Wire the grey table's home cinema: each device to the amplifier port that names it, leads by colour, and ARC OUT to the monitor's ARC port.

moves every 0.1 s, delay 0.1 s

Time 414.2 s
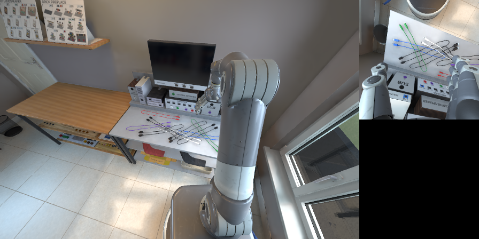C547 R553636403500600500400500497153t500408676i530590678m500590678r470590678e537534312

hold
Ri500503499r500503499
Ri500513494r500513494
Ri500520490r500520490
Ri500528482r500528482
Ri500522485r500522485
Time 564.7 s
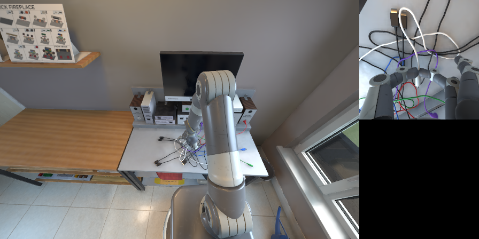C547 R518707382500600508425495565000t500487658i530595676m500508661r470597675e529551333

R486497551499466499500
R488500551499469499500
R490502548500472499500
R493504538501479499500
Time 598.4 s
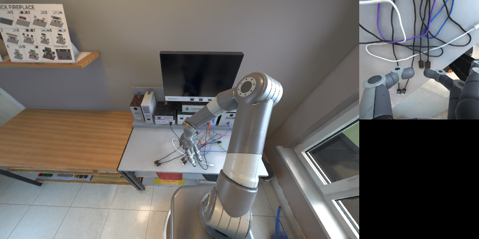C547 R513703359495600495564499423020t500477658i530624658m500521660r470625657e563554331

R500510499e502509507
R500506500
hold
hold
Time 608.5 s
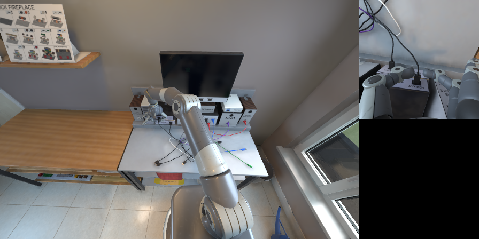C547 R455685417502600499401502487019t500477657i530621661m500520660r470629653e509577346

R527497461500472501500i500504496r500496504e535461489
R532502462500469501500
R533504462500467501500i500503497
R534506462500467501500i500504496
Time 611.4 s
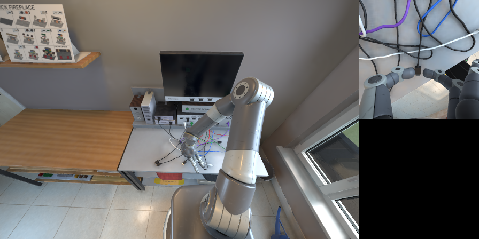C547 R515718351496600493569498428018t500478658i530624657m500519660r470623657e561562338

R498520499r500501500
R500514500
R500509500r500499501
R500505499
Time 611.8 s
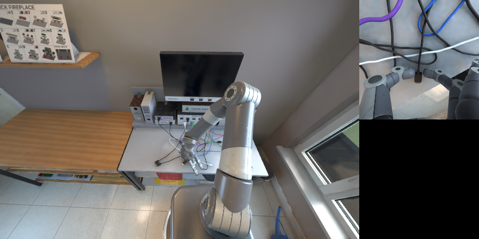C547 R514725351496600494569498428018t500478657i530624657m500519660r470625657e557567342

hold
hold
hold
Rt500504500m500496500
Rt500505500m500495500
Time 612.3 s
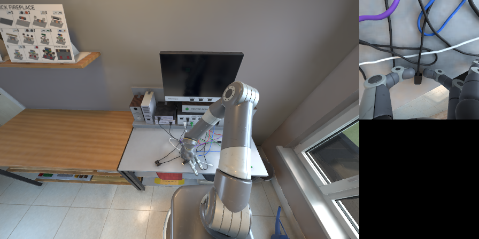C547 R514726351496600494569498428015t500480657i530624657m500518660r470625657e557567343

hold
Rt500504500m500495500
Rt500503500m500495500
Rt500503500m500495500
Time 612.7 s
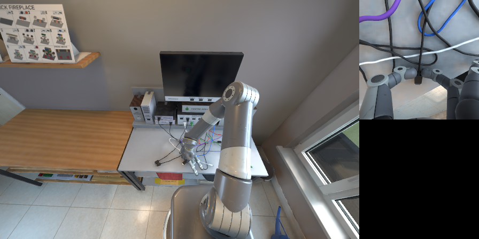C547 R514726351496600494569498428006t500484658i530624657m500512660r470625657e557567343

Rt500504500m500495500
Rt500504500m500496500
Rt500504500m500499500
Rt500503498i500499501m500494497r500499501
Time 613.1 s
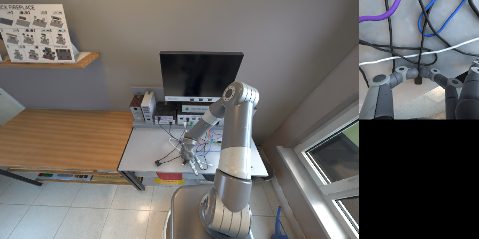C547 R514726351496600494569498428000t500486658i530624657m500510661r470625657e557567343

Ri500497502r500497502
Ri500496503r500496503
Rm500494497r500496503
Ri500495504r500495504
Rr500495504
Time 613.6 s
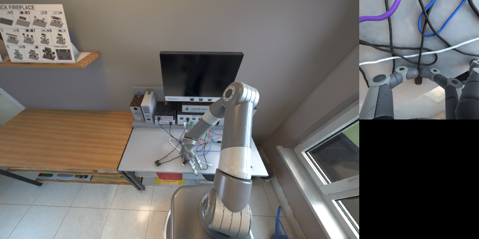C547 R514726351496600494569498428000t500486658i530620660m500509660r470620660e557567343

hold
hold
R500494500
R500487501
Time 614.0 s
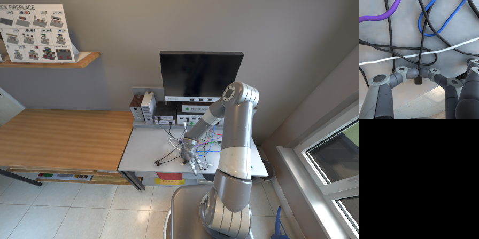C547 R514725351496600494569498428000t500486658i530617663m500509660r470616664e557566342

R499480501500503500500
R497475502500508500500
R493474504500517500500i500499501
R490475505501525500500
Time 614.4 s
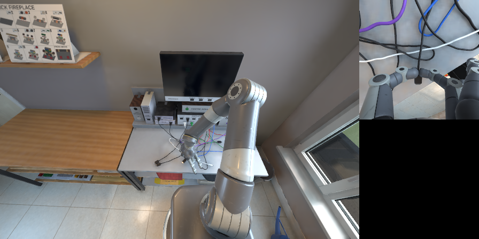C547 R513716352496600494562498422000t500486658i530616664m500509660r470616664e559559336

R489474506501529500500
R489474507500530501500
R493473509500530501500
R498472514501531500500
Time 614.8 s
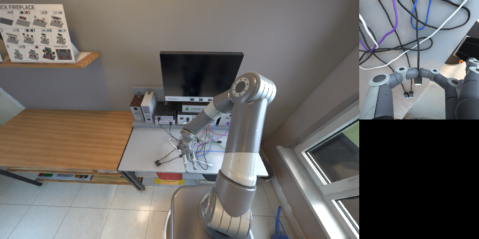C547 R509704355493600498522499402000t500486658i530616665m500509660r470616664e557549328

R507476522500532499500
R514482531500532500500
R518488537500532500500
R518490538500532499500
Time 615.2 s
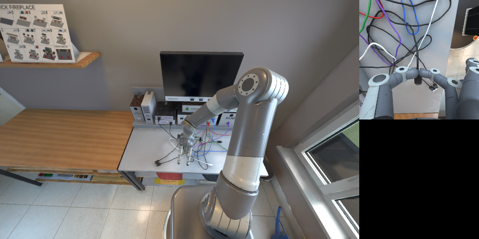C547 R513694366494600502472500404000t500486658i530616665m500509660r470616664e558545324

R517492537499532499500
R517494537500533499500
R518496538500533499500
R516496538500532499500
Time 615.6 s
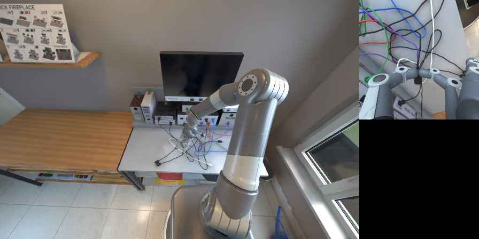C547 R520691382496600503429500430000t500486658i530616665m500508660r470616664e557548326

R516497539500532499500
R516498540500532500500t500504498i500499500m500494497r500499501
R515500540500531500500i500499501m500493496r500498502
R514501539500528499500t500505498i500498501r500497502
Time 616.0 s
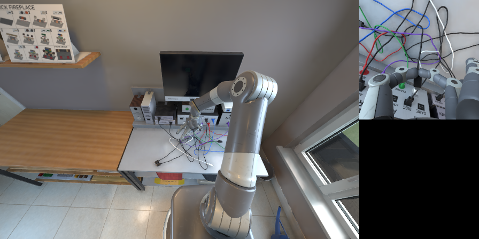C547 R528690400498600503404499473000t500486658i530615665m500508660r470616664e555553333

R509502532500521499500t500505497i500497502m500492495r500496502
R505503524500514500500
R502504517t500506496i500497502m500490494r500497502
R501503512501501500500
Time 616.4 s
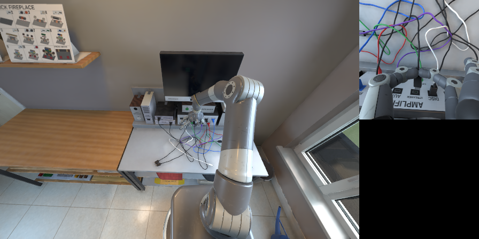C547 R532692414500600502400500502000t500487658i530612667m500508660r470611667e553560339

R500502506t500507496i500496502m500489493r500497502
Ri500496502m500488493r500497502
Rt500508495i500496502m500487492r500496502
hold
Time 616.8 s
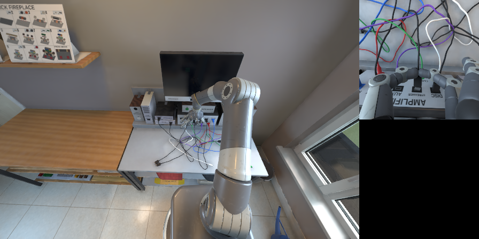C547 R532692415500600503400500502000t500487658i530608669m500508660r470609669e553561339

Rt500509495i500497502m500486491r500497502
Ri500497502m500485491r500497502
hold
Rt500510494i500497502m500484490r500496502
R500500500500500499500t500511494i500497502m500483489r500496502
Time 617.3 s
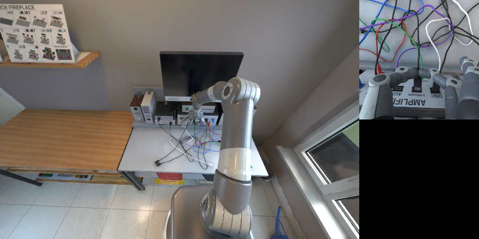C547 R532692415500600503400500502000t500487658i530604671m500507660r470604671e553561339

R501501501499499497500t500512493i500496502m500482488r500496502
R501502501498499494500
R501504501497499492500i500496502m500480487r500497502
R500504501497498492500t500513492i500497502m500480486r500497502
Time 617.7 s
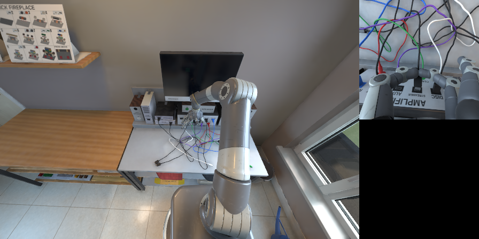C547 R532693415506600501400506501000t500487658i530600674m500508661r470600673e548562341

R501504501498498493500i500496502m500479486r500496502
R502503502498498493500
R502503501497498493500
R500503501498498493500
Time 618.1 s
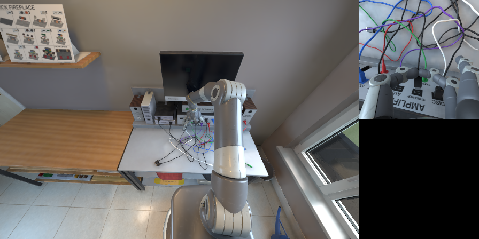C547 R533695416517599497401517497000t500487658i530596676m500507661r470596675e542565344

Ri500499501r500498501
hold
hold
hold
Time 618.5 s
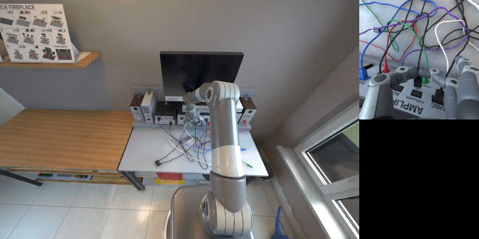C547 R533695416521598496402521496000t500487658i530595676m500507661r470595676e540566344

hold
R500498504500501499500
R501496508500502499500
R501498508
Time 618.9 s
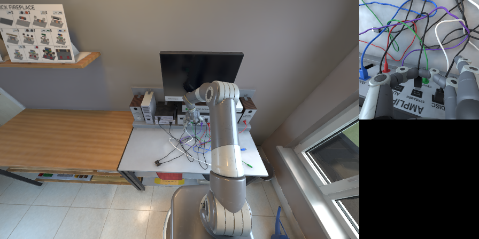C547 R533694418522597496403522497000t500487658i530595677m500507661r470595676e539567345

R501501506500501500500
R501503504
R500503505
R500501505
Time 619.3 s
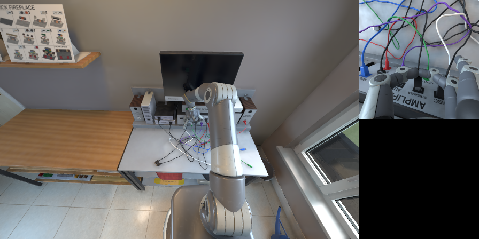C547 R534695420522597496403522498000t500487658i530595677m500507661r470595676e539569346

R501499506
hold
hold
hold
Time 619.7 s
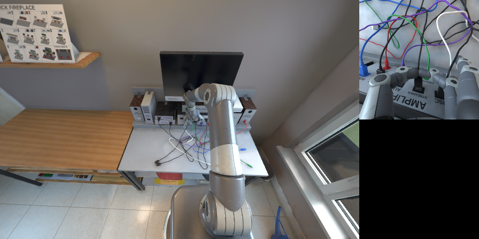C547 R534695421522597495403522498000t500487658i530595677m500507661r470595676e539570347

R498496505
R497493507t500511493m500482488
R497492509t500510494m500484490
R497493511m500485490
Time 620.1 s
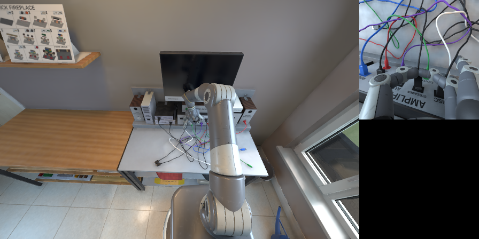C546 R533694421522597495403522498000t500487658i530595677m500507661r470595676e539570347

R498495514t500509495m500486491
R499496518m500487491
R499496519m500487491
R499496519t500509495
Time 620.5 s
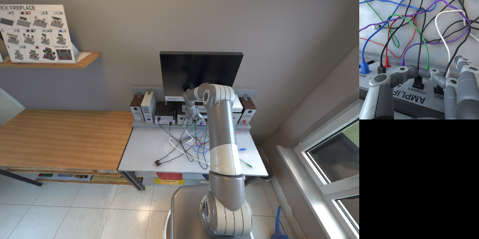C546 R533694423522597494402522499000t500487659i530595677m500508662r470594676e538572349

R500497520m500487492
hold
hold
R500496521t500508495
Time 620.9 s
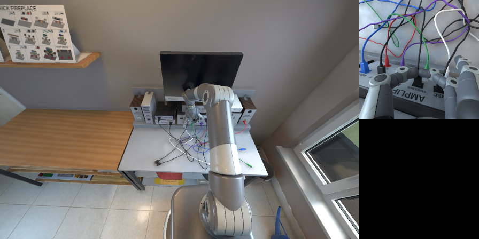C546 R533693424522597494402522499000t500487659i530595677m500508662r470594677e538572349

R499495522m500488492
R499495524
R498494525
R500503504500500500500
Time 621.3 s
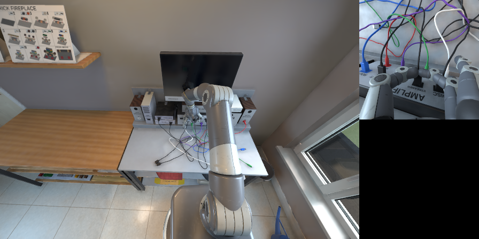C546 R533693425522597494403522499000t500487659i530595677m500508662r470594677e538572350

hold
R500503504
hold
hold
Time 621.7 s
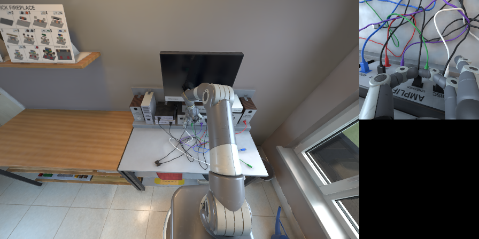C546 R533693423523597495403523500000t500487659i530595677m500508662r470594677e538571348

R501502505500499501500
R501501505502499503500m500489493
R501501505504499504500t500507496
R500501506504498504500m500490494
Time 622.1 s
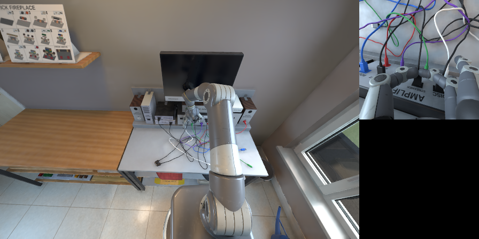C546 R533693423520598498402520500000t500487659i530595677m500508662r470594677e540569346

R500500506504498503500
R500500506504498504500t500506496
R501500508504498504500m500491494
R501500509503498503500
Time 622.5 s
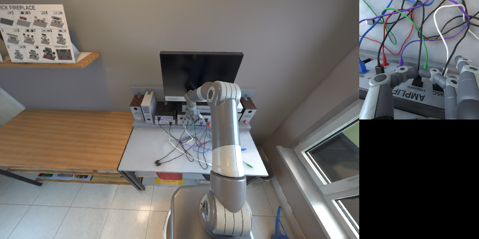C546 R533693423516599504401516499000t500487659i530595677m500508662r470594677e543566345

R500500513502498502500m500491495
R500499516t500506497
R500499520
R500499522
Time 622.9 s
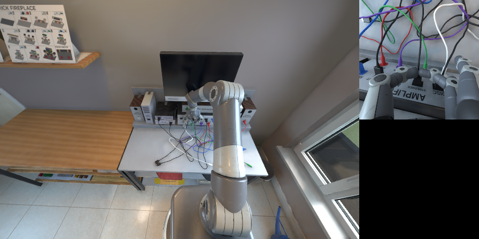C546 R533693424514599505401514499000t500486659i530595677m500508662r470594677e543566346

R500499523
hold
hold
R501500517501498500500t500505497i500503498m500493496r500503498
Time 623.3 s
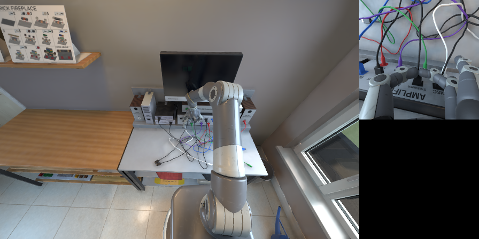C546 R533693425514599505401514500000t500486659i530595677m500508661r470594677e543566346

R501501513500498500500t500501498i500514492m500499497r500515492
R501501509499499500500t500496498i500522487m500506498r500522488
R500501506499499501500t500494499i500517490m500509499r500520488
R500501505499499501500t500494500i500516489m500509500r500516489
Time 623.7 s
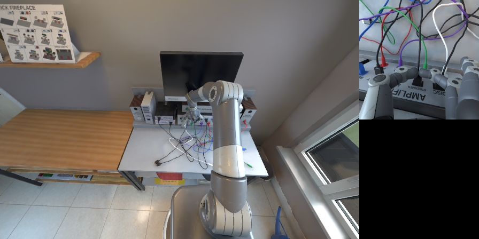C546 R533694423514599504401514501005t500485657i530613666m500512659r470615666e543566344

R501499505t500494501i500511491r500507494
R500493499m500502500
R498484494500498500500t500492502m500504500r500505496
R495479480500493501500t500493501i500502498r500505496
